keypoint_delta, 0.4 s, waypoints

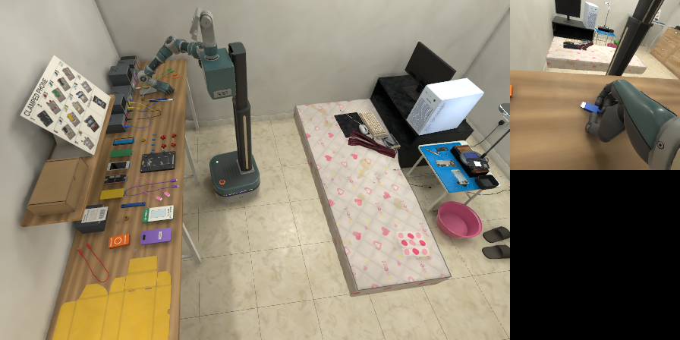R -655 1310 1733, 19 91 36, 94 -7 -32, 6, tips 19 31 104, 18 62 106, 6 43 71, -10 40 63, -21 39 58. Base. Camera 1305, -1 80 60, 100 1 0

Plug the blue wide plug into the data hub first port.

R501503501491500503511498496t495492505i499505502m500500503r500500503l500500501 B500500500
